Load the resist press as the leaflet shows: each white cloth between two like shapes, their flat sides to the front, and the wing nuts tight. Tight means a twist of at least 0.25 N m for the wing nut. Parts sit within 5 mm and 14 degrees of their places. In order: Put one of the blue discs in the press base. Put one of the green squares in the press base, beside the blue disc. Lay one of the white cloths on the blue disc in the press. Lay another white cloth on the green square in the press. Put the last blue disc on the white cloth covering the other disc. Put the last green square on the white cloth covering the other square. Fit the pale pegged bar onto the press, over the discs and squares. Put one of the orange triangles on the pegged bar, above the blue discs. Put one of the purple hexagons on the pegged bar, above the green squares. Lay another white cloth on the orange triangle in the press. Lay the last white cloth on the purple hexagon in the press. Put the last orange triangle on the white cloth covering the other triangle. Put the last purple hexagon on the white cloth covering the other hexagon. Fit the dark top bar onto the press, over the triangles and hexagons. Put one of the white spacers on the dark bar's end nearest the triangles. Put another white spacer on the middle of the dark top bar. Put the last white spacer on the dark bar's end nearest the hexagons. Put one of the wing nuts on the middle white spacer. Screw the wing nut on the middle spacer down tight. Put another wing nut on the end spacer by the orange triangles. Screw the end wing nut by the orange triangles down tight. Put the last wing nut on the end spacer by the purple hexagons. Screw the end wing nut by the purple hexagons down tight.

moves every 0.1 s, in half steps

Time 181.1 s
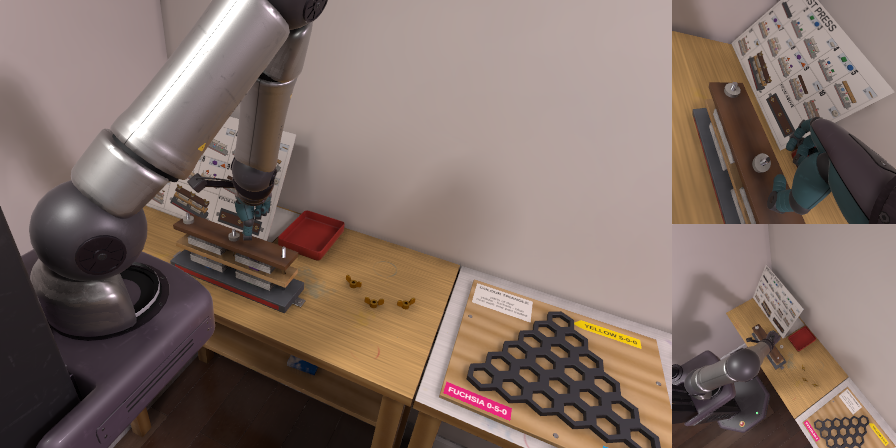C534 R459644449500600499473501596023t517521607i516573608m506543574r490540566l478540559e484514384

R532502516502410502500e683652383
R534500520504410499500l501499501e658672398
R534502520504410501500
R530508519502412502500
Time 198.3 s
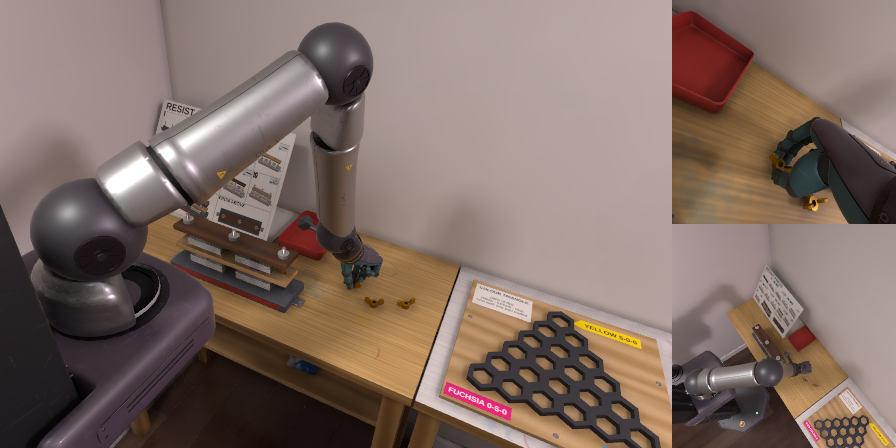C534 R521672444501600500561499579010t515532624i524558625m507558625r490540561l479540555e499537393

Rr500500497l500500498
hold
R500496498r500501497l500501498
R500488498
R500474498
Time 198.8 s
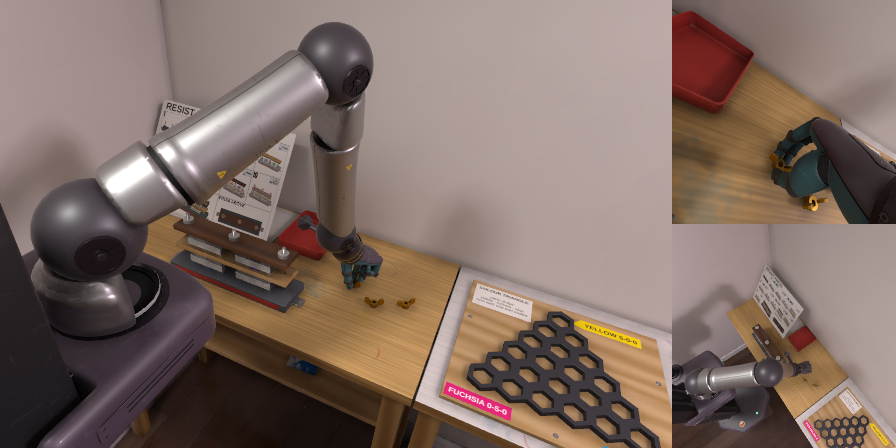C534 R521672444501600500561499579010t515532624i524558625m507558625r491540558l479540553e499537392

R498458500m499495498r499501499l500501499
R498452500
R498462500
Rr500501499l500500499
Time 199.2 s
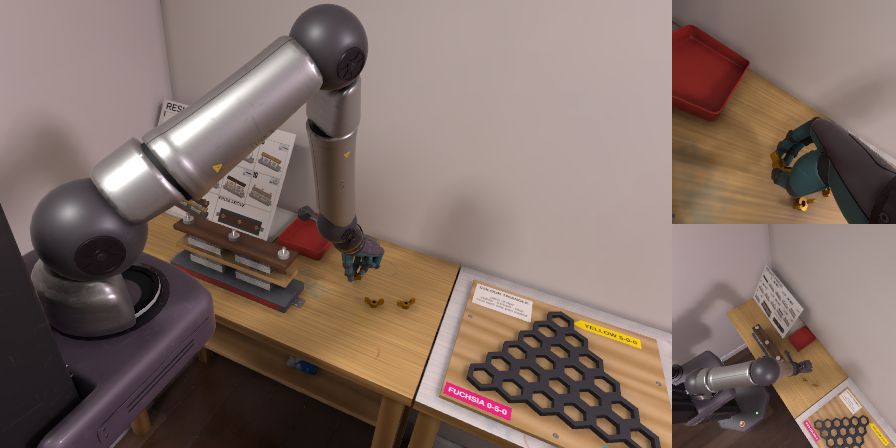C534 R521665444501600501561499579009t516533624i524558625m506557625r490541557l478542552e496531391

hold
hold
R496468499
R489438498
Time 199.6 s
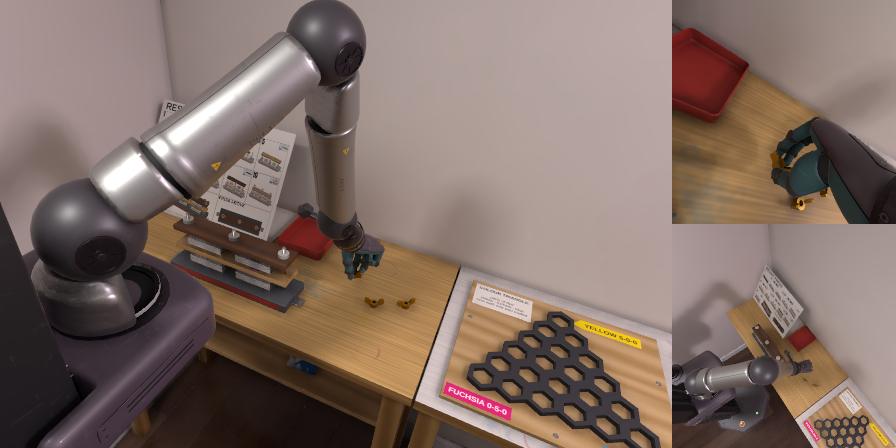C534 R521664444501600500561499579009t516533624i524558625m506557625r490542556l478542551e496530391

R465406499
R436396498
R404406498500502500500
R380424499500504502500
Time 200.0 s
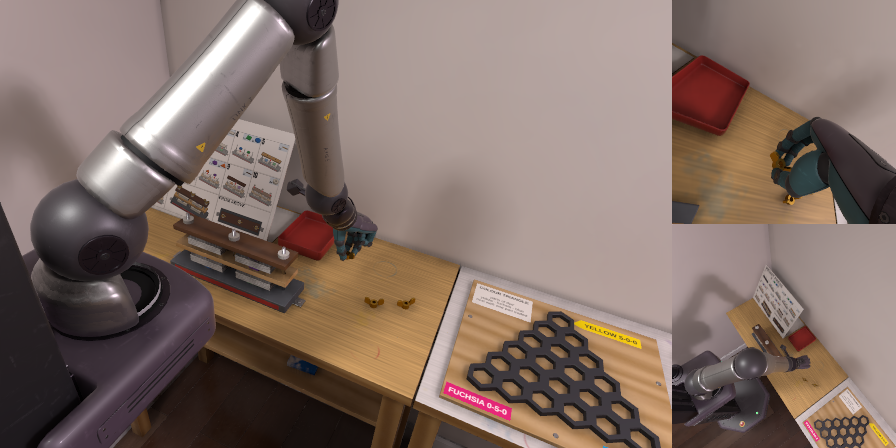C534 R513649444501600501561499579009t516533624i524558625m506557625r490542556l478541551e484516389

R361446498500506502500
R355458500500508500500
R351464498500508500500t499510497i498494498r500501500
R351466498500508500500
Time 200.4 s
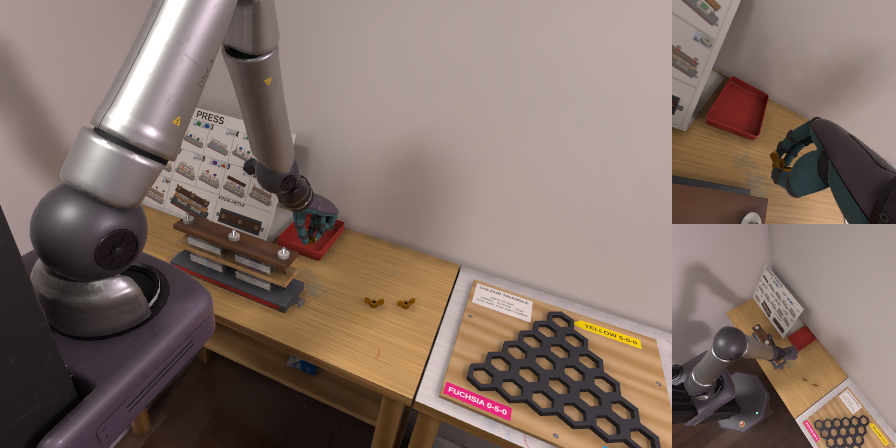C534 R494642444501600501563499577009t516533624i524558625m506557625r490542556l478541551e464507393

R351466496498506500500
R353466496498506500500e371468497
R355468498498506500500e379472485
R365472498e396478479
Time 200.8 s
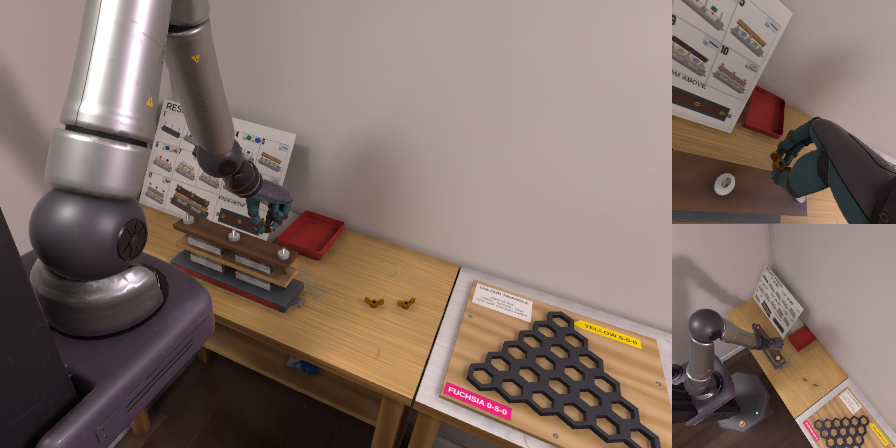C534 R467636444501600501567499575009t515533624i524558625m506557625r490543556l478541551e444501393

R393484496500504500500
R424498496
R458504496
hold
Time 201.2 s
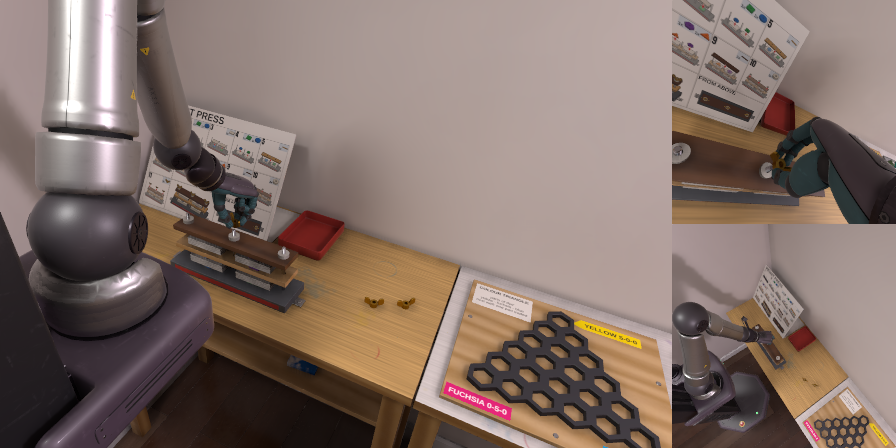C534 R453634444501600501568499573009t515533624i524558625m506557625r490543556l478541551e434500392

hold
hold
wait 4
R504498497
hold
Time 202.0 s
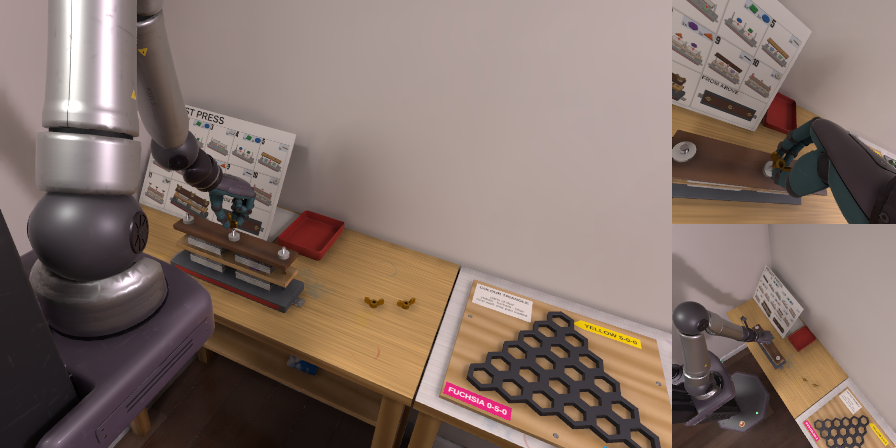C534 R452635444501600500568499573009t515533624i524558625m506557625r490543556l478541551e433500392

hold
hold
R502506498
R502514498
R502518498t499509497
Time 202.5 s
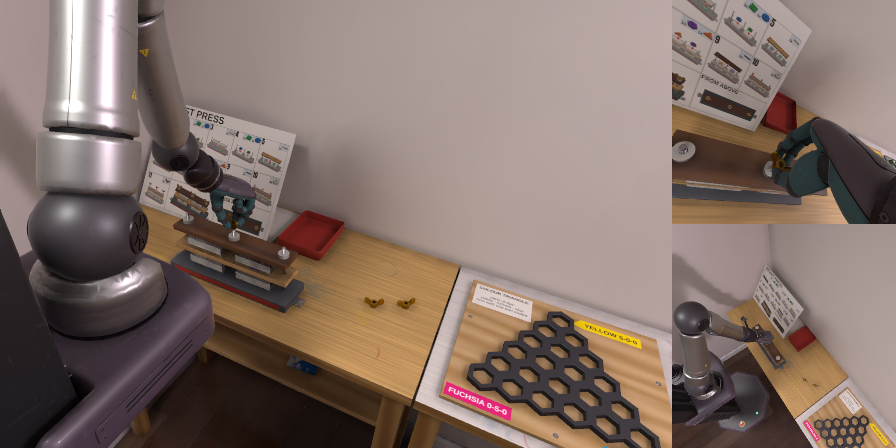C534 R452636444501600500568499573009t515533624i524558625m506557625r490543556l478541551e434501393

R502518498
R502512498
hold
hold
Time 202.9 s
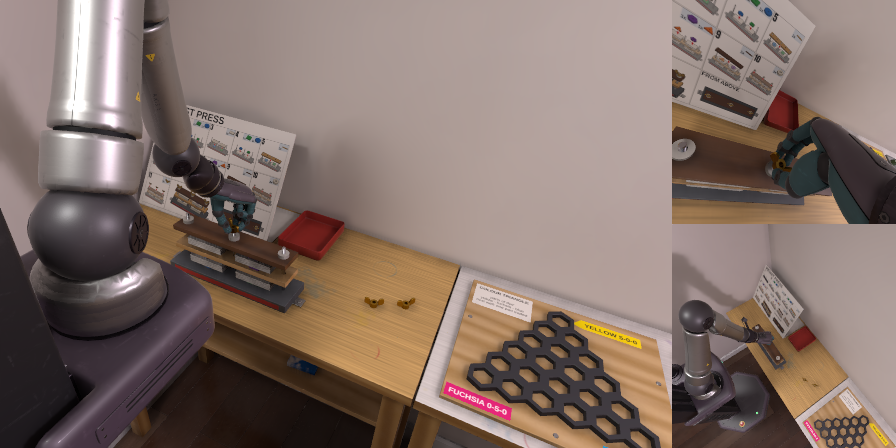C534 R452638444501600500568499573009t515533624i524557625m506557625r490543556l478541551e434502396

hold
hold
R502506498
R502512498
hold
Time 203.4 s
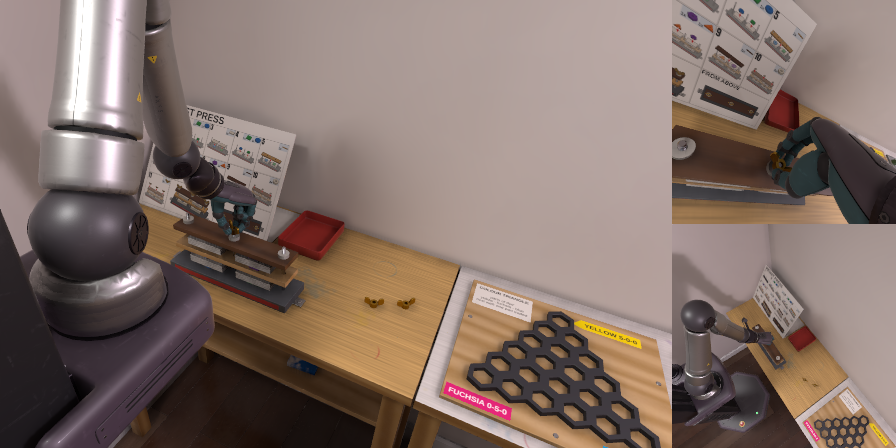C534 R453639444501600500568499573009t515533624i524557625m506557625r490543556l478541551e435503397

hold
R501502496
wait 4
R501504496
hold
hold
hold
Rt500505499i500497499m500498499
R501502496t501500500i500499500m500500501
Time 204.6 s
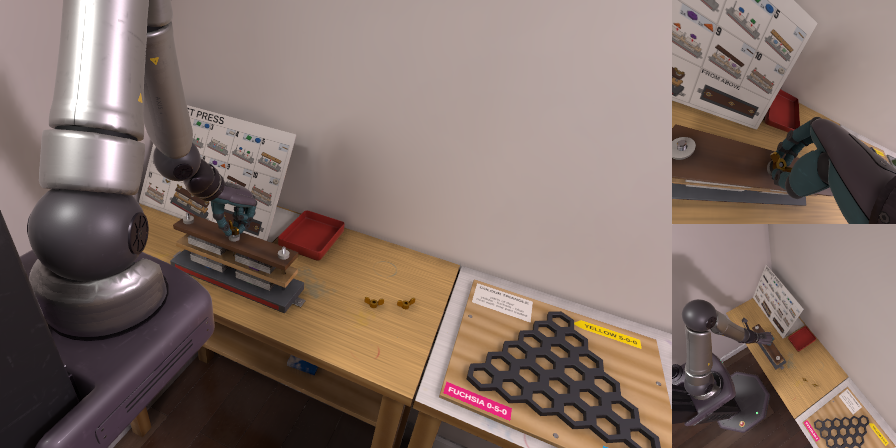C534 R453640444501600501568499573010t515532624i524557625m506557624r490543556l478541551e435504398

Rt500498500i500502500m500502500
Rt500496500i500505500m500504500
Rt500490500i500511500m500512500r500499502l500499501
R504498501t500479500i500522500m500520500r500498504l501497503
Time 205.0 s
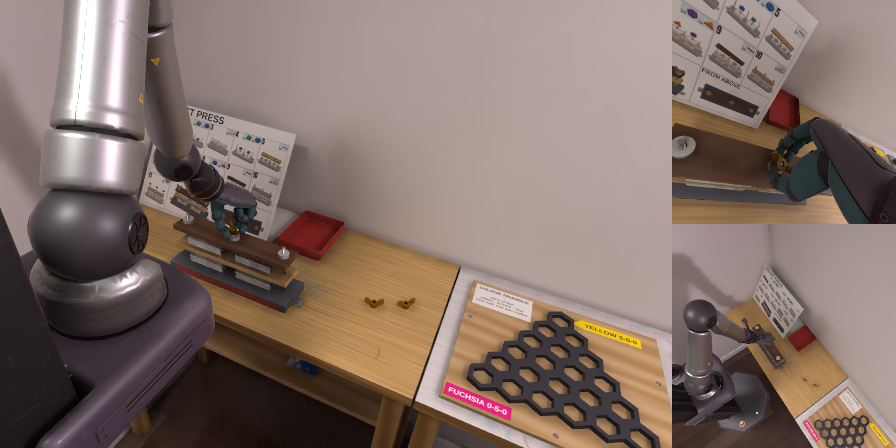C534 R453640444501600500568499573021t515527624i524563625m506563625r490543557l478541551e435504398

R518494519500500502500t500471500i499529500m500530500r500499503l501498505
R530490537t500479500i500524500m500523500r500499506
R528490548m501514500l500500502
R515492548r500499505l500500502
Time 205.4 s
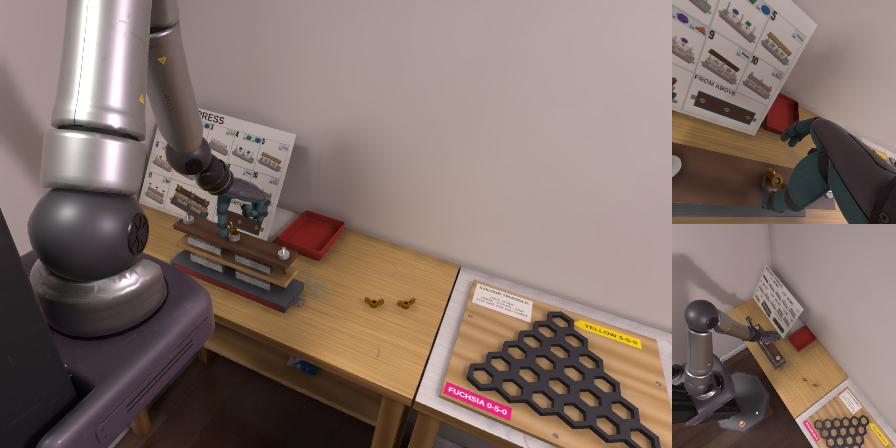C534 R456639450500600500568500573079t514500625i524594626m506593625r490540564l478539556e436504399

R509496545500498500500i500501500r500500502
R510498541500494500500m500501500r500500502l501500502
R516498531500492500500
R521498522500492500500l500500502
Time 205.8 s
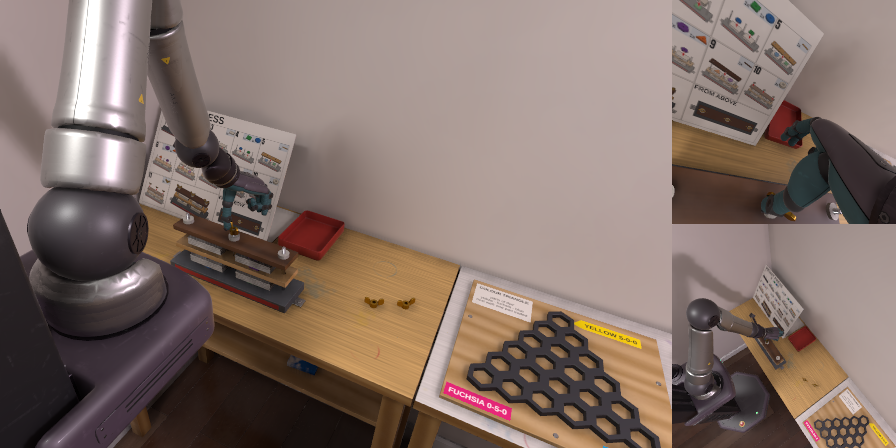C534 R457639456500600500566500575084t514496624i524594626m506594625r490540566l479539558e435505401

R525498515500492500500t501503500
R528498509502492500500t501505501
R527498501502492500500t500507501
R527498495502492500500t498508501
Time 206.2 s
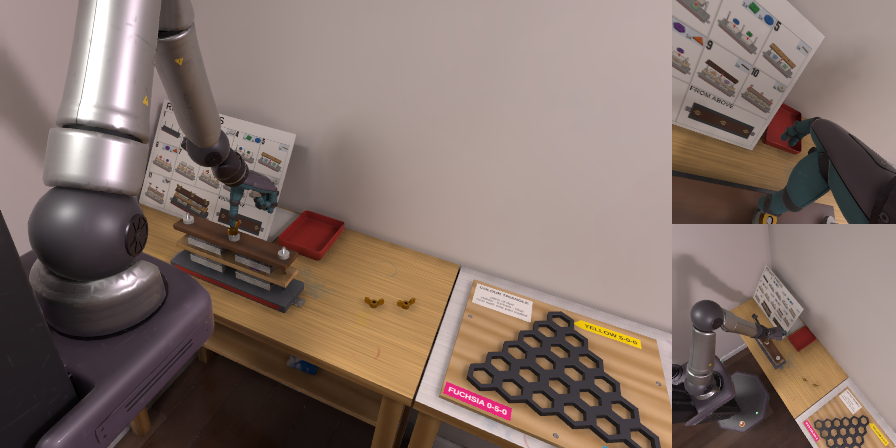C534 R461639458500600500562500578082t518497624i524594626m506594625r490540566l478539559e439506401

R524498487500492500500
R521498482500490500500t495505500
R516498477500490500500
R511498473500490500500t494502500
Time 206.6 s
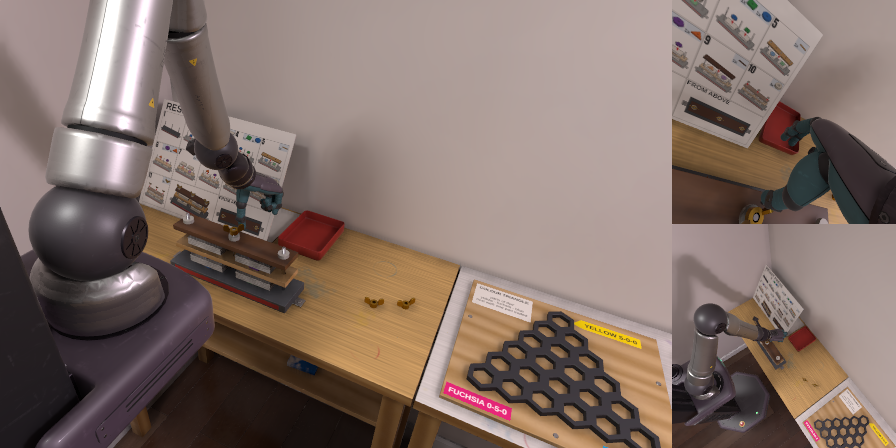C534 R464639456500600500559500581076t517503625i524594626m506594625r490540566l478539559e443505400

R503498471500492500500t494500500
R494500471500492500500t495498500
R486500472500490500500t496496500
R483500475502490500500t497495499
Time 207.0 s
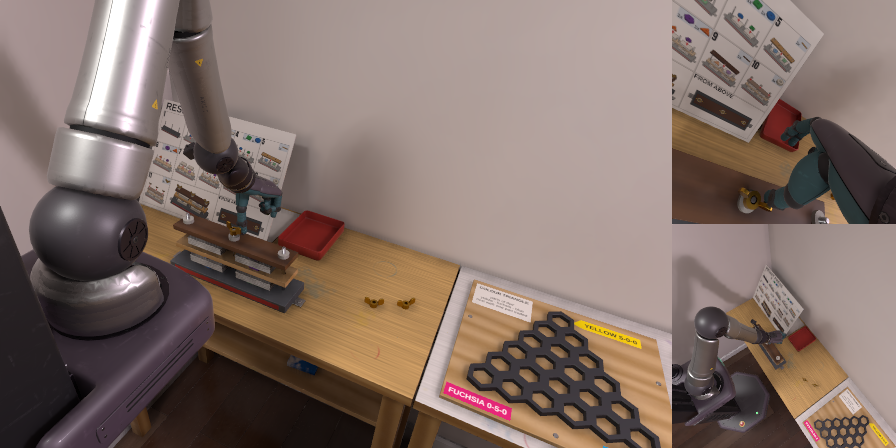C534 R463639452500600500555500583075t513504625i524594626m506594625r490540566l478539559e446505398

R477500478500490500500t498494499
R474500483500492500500t499493499
R469500490500492502500t501493499
R469500496500492502500t502493499
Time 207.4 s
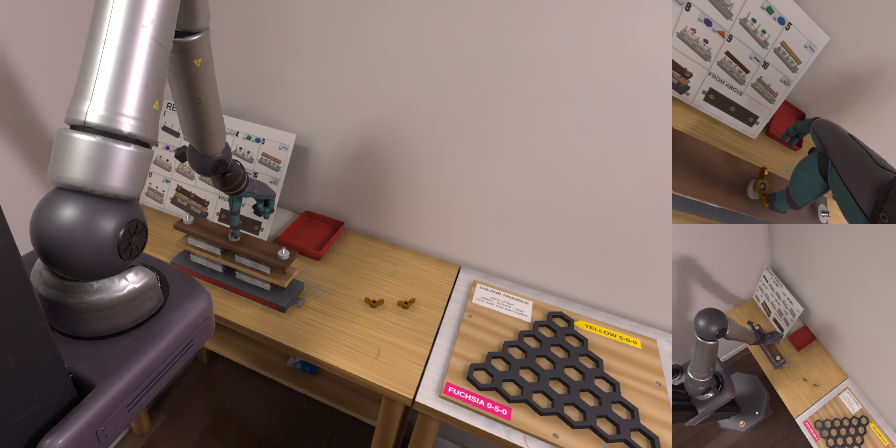C534 R460639450500600500552500586078t511501625i524594626m506594625r490540566l478539559e447504397

R468498504500490500500t503494499
R471498510500490500500t504495499
R474498515500492500500t505496500
R479500520502492500500t506498500
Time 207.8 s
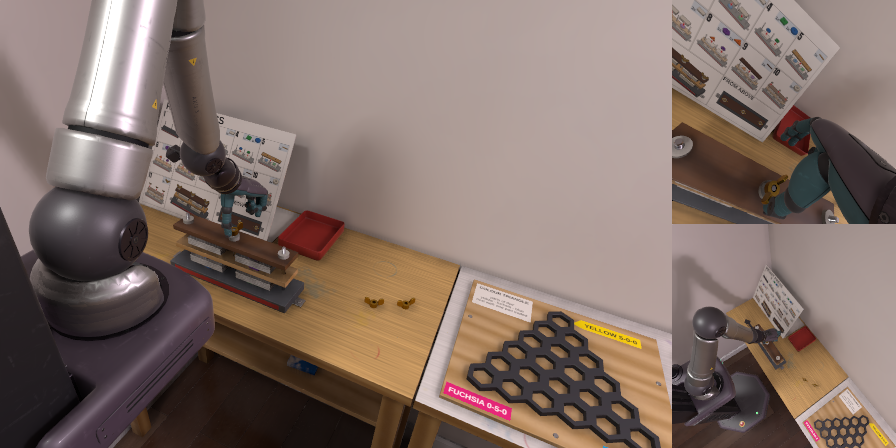C534 R455639452500600500547500589084t511495623i524594626m506594625r490540566l478539559e446504397

R484500523502492500500t506500500
R491500526500492500500t506502501
R499498527500492500500t506503501
R505498526500492500500t505504501
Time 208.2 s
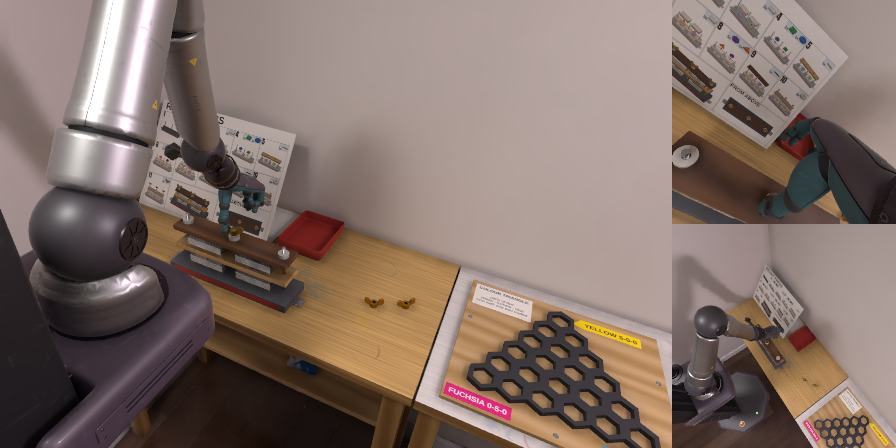C534 R454639456500600500542500591086t516493623i524594626m506594625r490540566l478539559e445505399

R512498522500492500500t504506501
R518498519500492500500t502507501
R521498514500492500500t500508501
R524498510502492500500t498508501
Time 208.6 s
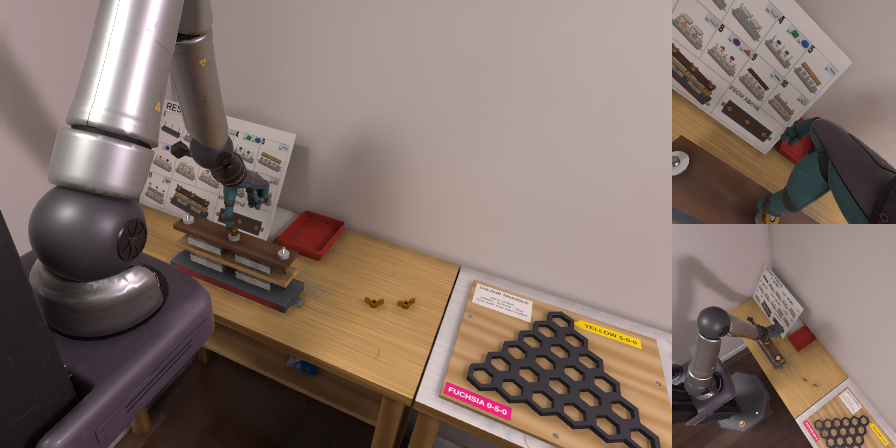C534 R456639459500600499538500592083t520497624i524594626m506594625r490540566l478539559e447506400

R527498503502492500500t497508501
R526498495502492500500t496507501
R524498487500492500500t495505501
R521498482500492502500t494503500
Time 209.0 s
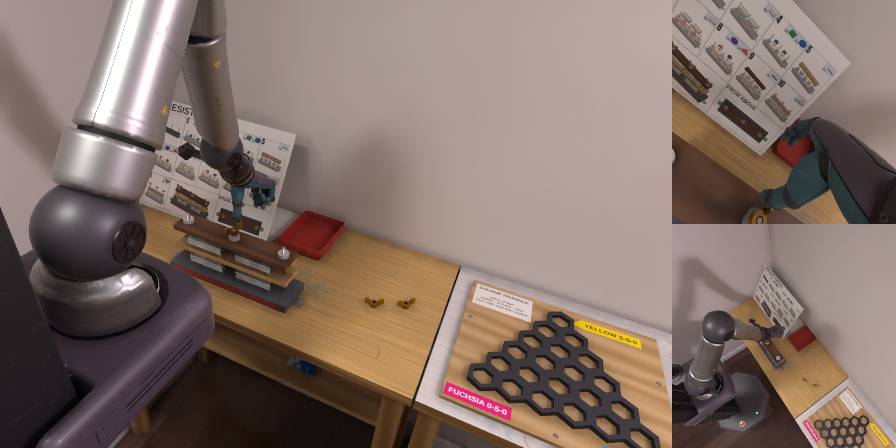C534 R459639459501600500534500594076t519504625i524594626m506594625r490540566l478539559e452506399

R518500476500492502500t494500500
R511500473500492500500t494498499
R504500471500490500500t494497499
R498500470500490500500t495496499
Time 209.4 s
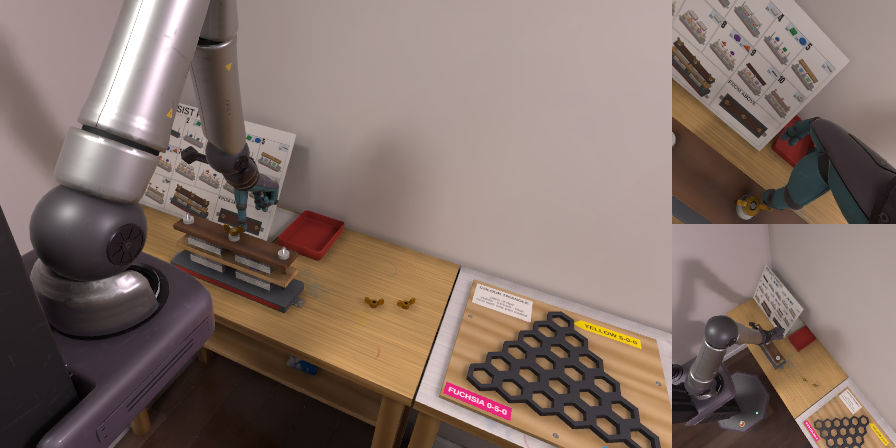C534 R461639457500600500531500595074t515505625i524594626m506594625r490540566l478539559e457506396

R492500469500490500500t496494499
R486500470500492500500t497493499
R479500474500492500500t499493499
R475500478500492500500t500493499
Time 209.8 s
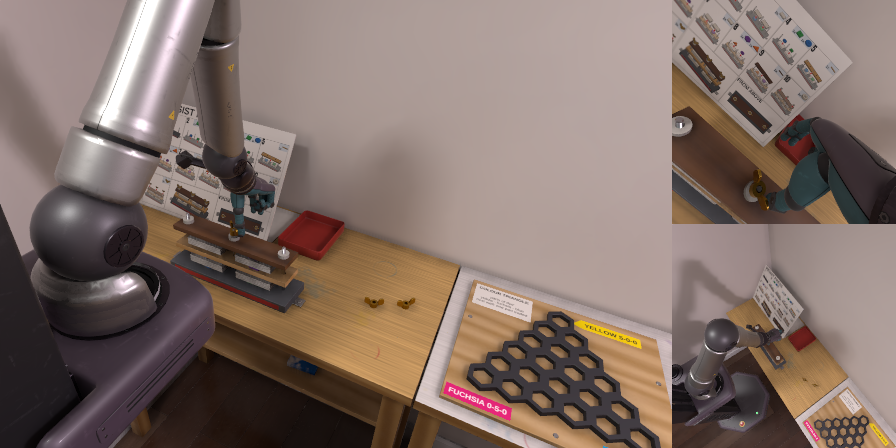C534 R459639453500600500526500597077t511502624i524594626m506594625r490540566l478539559e459505394

R471500485500490500500t502493499
R470500492500490500500t503494499
R469500500500490500500t504495500
R471500508500492500500t505497500
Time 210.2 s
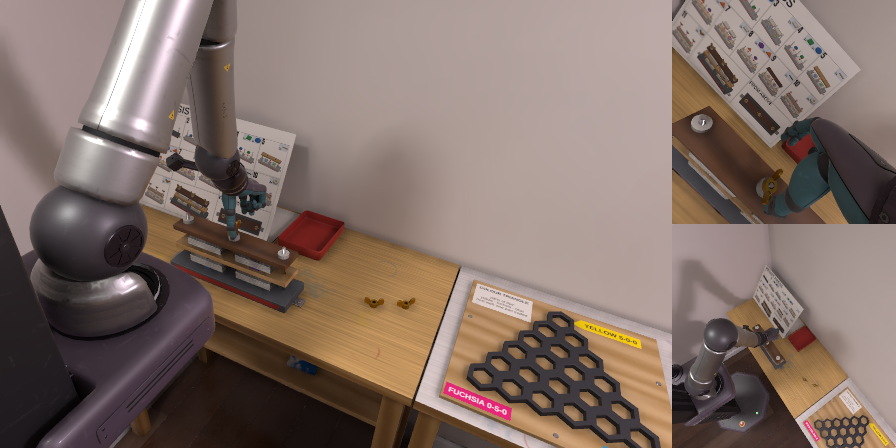C534 R454639452501600500520500598083t511496624i524594626m506594625r490540566l478539559e458505394

R474500513500492502500t506499500
R477498519500492502500t506500501
R482498522500492500500t506502501
R488498525500492500500t506503501
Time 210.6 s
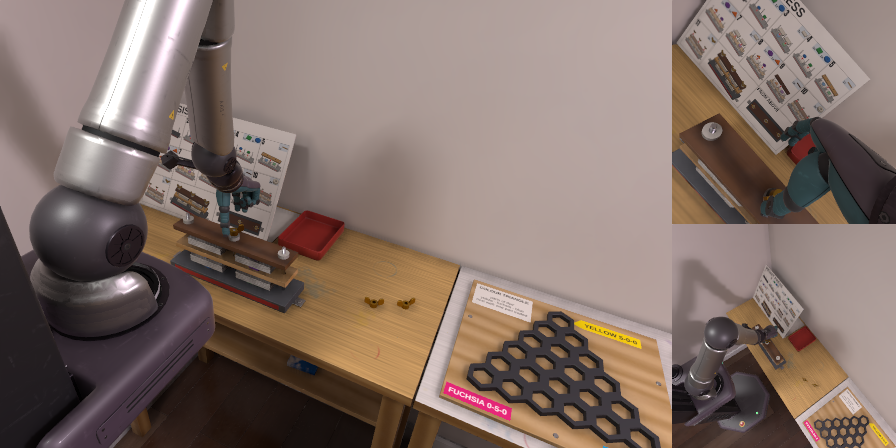C534 R451640454500600500515500599086t514494624i524594626m506594625r490540566l478539559e457506395

R495498527500494500500t505505501
R503498528502494500500t504506501
R511498524502492500500t502507501
R516498519502492500500t501508501
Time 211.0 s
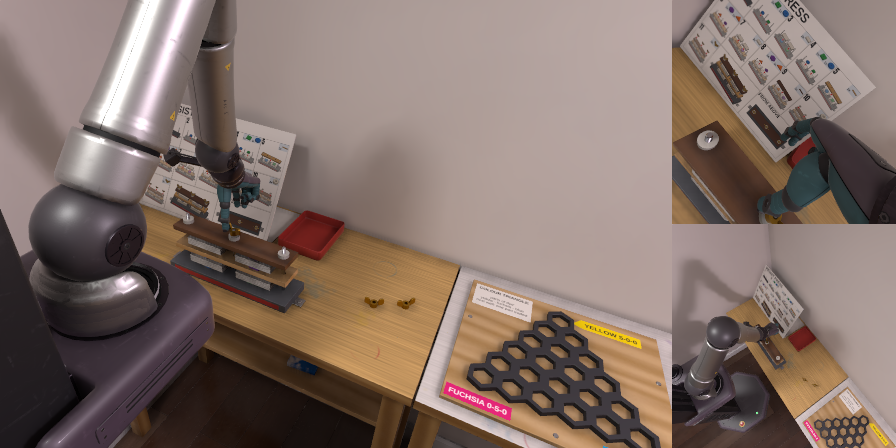C534 R450640458500600500512500599084t519495624i524594626m506594625r490540566l478539559e458507397

R521498514500492500500t499508501
R524498510500492500500t498507501
R525498503500492500500t496506501
R526498497500492500500t495505500
